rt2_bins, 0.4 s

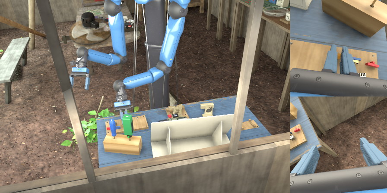R 482 -302 1004, 68 14 -72, 20 -98 0, 94. L 565 39 873, 64 39 -67, 52 -85 1, 13. Base. Camera 1604 648 1854, -75 -34 -56, -37 93 -7

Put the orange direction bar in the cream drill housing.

0 128 128 128 128 128 128 0 121 147 165 126 129 130 255 128 128 128
